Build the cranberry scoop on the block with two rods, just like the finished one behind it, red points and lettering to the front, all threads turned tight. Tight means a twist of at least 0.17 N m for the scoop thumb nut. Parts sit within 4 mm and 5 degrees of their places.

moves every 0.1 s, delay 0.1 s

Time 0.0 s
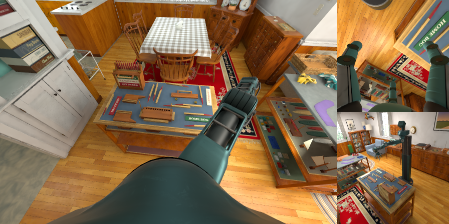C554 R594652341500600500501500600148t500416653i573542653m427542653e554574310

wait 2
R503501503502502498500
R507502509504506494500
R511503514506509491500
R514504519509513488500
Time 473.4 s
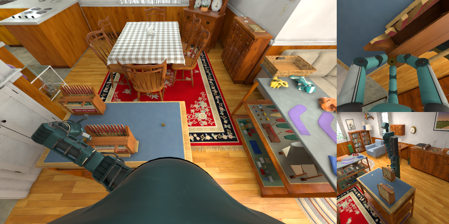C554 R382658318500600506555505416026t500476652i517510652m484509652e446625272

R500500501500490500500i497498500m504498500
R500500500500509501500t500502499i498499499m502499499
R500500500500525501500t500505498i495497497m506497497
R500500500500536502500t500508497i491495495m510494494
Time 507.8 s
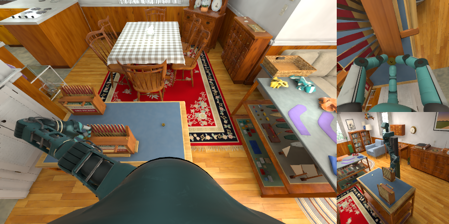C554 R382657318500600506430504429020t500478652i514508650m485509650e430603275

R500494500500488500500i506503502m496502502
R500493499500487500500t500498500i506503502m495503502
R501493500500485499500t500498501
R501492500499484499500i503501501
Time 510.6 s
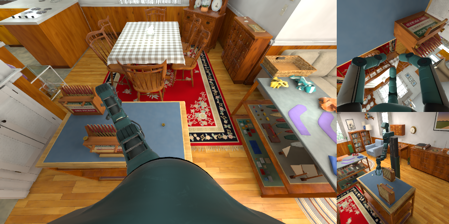C554 R404653378449567553443427537035t500474652i522513652m478513653e460615301

R510508503499512505500
R520516505497525510500
R525520504497530513500
R524518502497530513500
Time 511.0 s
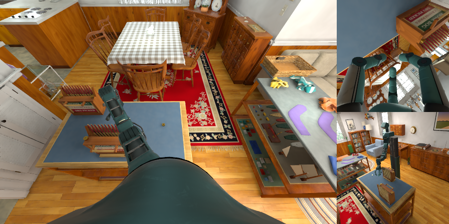C554 R409657380456564563460423551035t500474652i522513652m478513653e465621298

R523519500496529513500
R523518499496529513500
R524518497496530513500
R525517496496530513500
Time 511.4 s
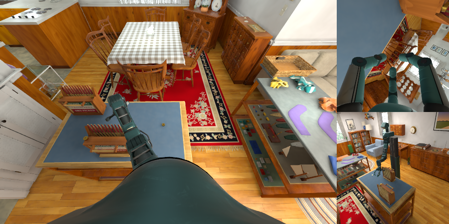C554 R420665380475561575502423564035t500474652i522513652m478513653e470629293

R526516495496530512500
R526515495496529512500
R525514494495529513500
R526513494494529513500
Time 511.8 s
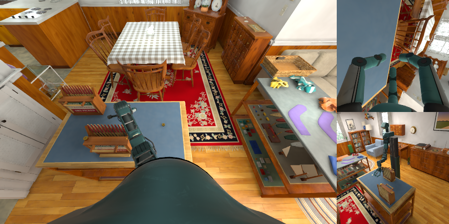C554 R432672378497564577543431558035t500474652i522513652m478513653e475634288

R527512494494529513500
R528510495494529513500
R528509495493529513500
R528508495493529513500
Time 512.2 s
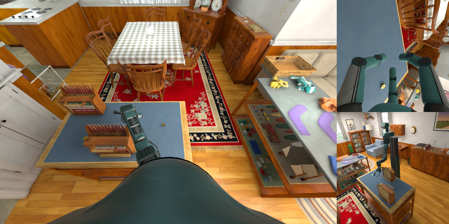C554 R444677376516572568577448537035t500474652i522513652m478513653e479637285

R529508495493529513500
R529507496492529514500
R529506497492528514500
R530506496492528513500
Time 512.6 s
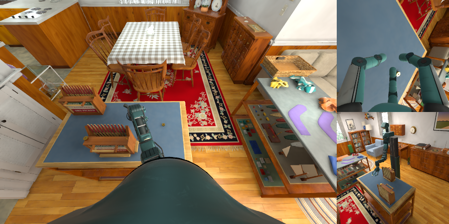C554 R457681373526583549595468504035t500474652i522513652m478513653e484638286

R530506496492529513500
R530506496492529513500
R530506496493528514500
R530505496493528514500
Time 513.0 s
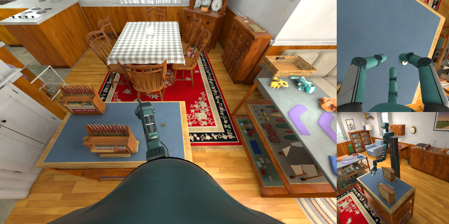C554 R470684371524593527593486465035t500474652i522513652m478513653e490639286

R530505496492528513500
R530505496492528513500
R529505495493528513500
R527507495494526512500
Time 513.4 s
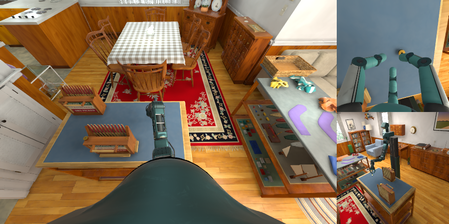C554 R483686369511599508572497431035t500474652i522513652m478513653e496639287

R520514497495520509500
R513521497496512506500
R506519498499506502500
R502514499500502500500
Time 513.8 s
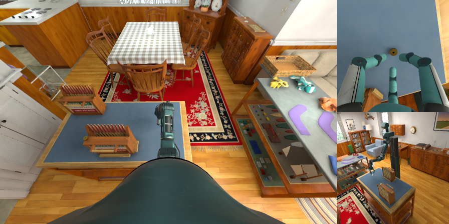C554 R490693367500600500552500414035t500474652i522513652m478513653e500640286

R500507500
hold
hold
R500505501
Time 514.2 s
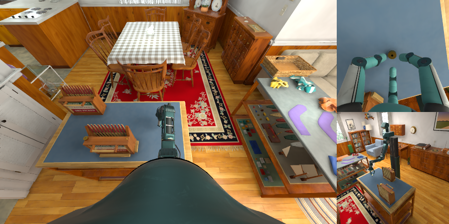C554 R490695367500600500551500414035t500474652i522513652m478513653e500640286

R500511502
R499513503
R499512502501500500500
R500512501
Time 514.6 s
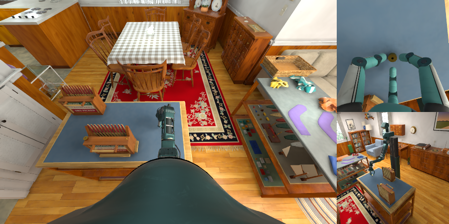C554 R490700368500600500551500414035t500474652i522513652m478513653e500639287

R500511500
R500506500
R500502500
hold
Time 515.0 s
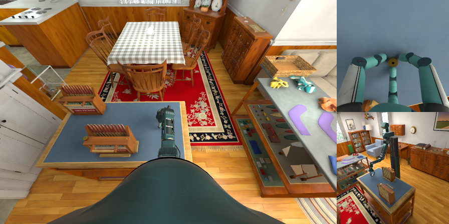C554 R490703368500600500551500414035t500474652i522513652m478513653e500639287

Rt500503500i498499500m503499500
Rt500505500i496498500m504497500
Rt500505500
Rt500505500i496498500m505497500
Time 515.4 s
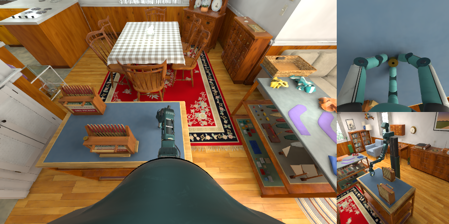C554 R490703368500600500551500414028t500478652i519511652m481511653e500639287

Rt500505500i496498500m505497500
Rt500505500i496498500m505497500
Rt500503500i496498500m505497500
Rt500502499i497498499m504498498
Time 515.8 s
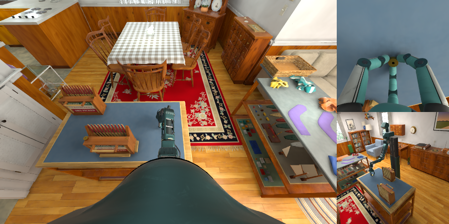C554 R490703368500600500551500414021t500482653i517510653m484509654e500639287

Rt500505497i493496496m508495495
Rt500509496i489494494m512493493
Rt500507497i491495495m510494495
Rt500505497i493496496m507496496
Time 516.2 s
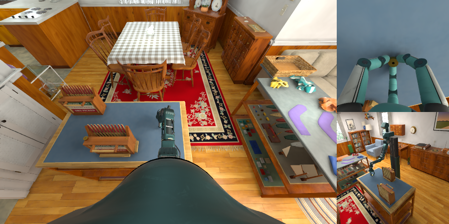C554 R490703368500600500551500414019t500483652i516509652m485509652e500639287

hold
hold
Rt500505498
R500498500
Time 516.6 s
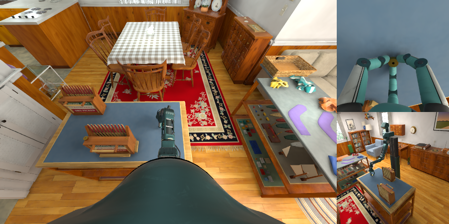C554 R490703368500600500551500414020t500482652i516509652m485509652e500639287

R501491500500499500500
R503483501500498499500
R510476504501494494500
R519472508502489489500
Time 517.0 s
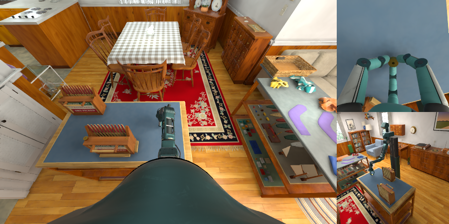C554 R492697369504600501555499416020t500482652i516509652m485509652e500639287

R528473512503484484500
R535475515504481480500
R538475515504479479500
R539474515504478478500
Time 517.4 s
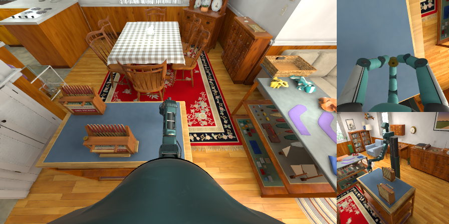C554 R507686375529595511573485434020t500482652i516509652m485509652e501637291

R539474515503479478500
R539475515503479478500
R539474515503479478500
R539474514503479478500
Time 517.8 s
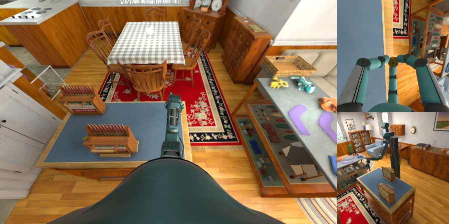C554 R525674382552580529582462458020t500482652i516509652m485509652e504635293

R539473515502478478500
R539473515502478477500
R539472514502479477500
R539471513502479477500
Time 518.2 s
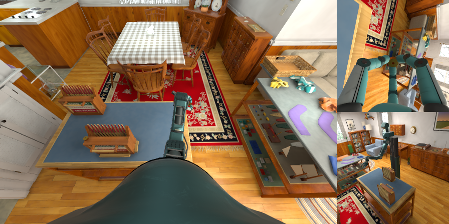C554 R542662389563560550575436482020t500482652i516509652m485509652e508634294

R539471513502479477500
R538471512501480477500
R538470512501480477500
R538470512501479477500i493495496m507496497
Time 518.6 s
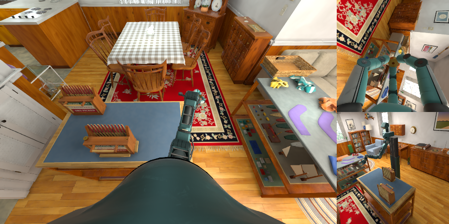C554 R559648395560537571552414501020t500482652i516509652m485509652e515633294

R537470511501479477500
R536469510501480477500
R534471508500482478500
R530473506500484479500
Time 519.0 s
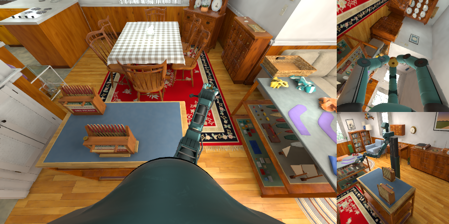C554 R574635399546518587519402510020t500482652i516509652m485509652e524629295

R522480504500488484500
R514486503500492489500
R507492502500496495500i493495497
hold
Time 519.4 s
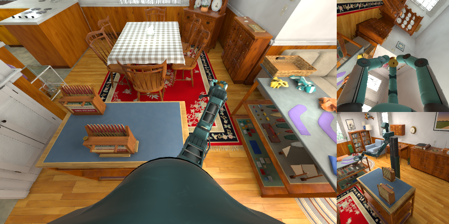C554 R581628401536511593500401512020t500482652i516509652m485509652e529627296

R499500500500500500500
Ri493494496
Ri493494496
Ri493494496
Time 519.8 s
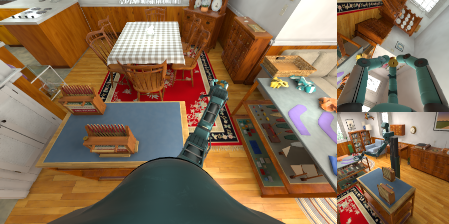C554 R581628401536511593500401512020t500482652i516509652m485509652e529627296

R500498500i493494497
R500491500i493494497e500492499
R500483500i493494497e500483499
R500480500i493494496e500479499
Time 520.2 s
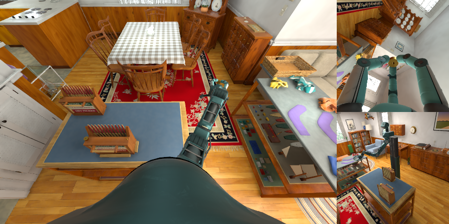C554 R581627401536511593500401511020t500482652i516509652m485509652e529626296

R500484499i493494496e500483499
R500491499i493494496e500490499
R500497500i493494496
Ri493494496
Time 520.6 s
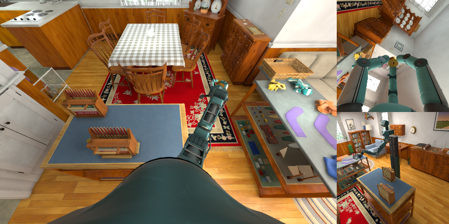C554 R581628401536511593500401512020t500482652i516509652m485509652e529627296

Ri493494496
Ri493494496
Ri493494496
Ri493494496 B500500502
Rt500506498i492494496m508496497 B499500506
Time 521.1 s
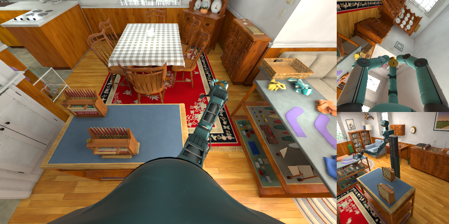C554 R581628401536511593500401512020t500482652i516509652m485509652e529627296

Ri492494496 B498500513
Ri492494496 B496500521
R498499500i492493496m509495496 B495500528
Ri492493495 B494500534
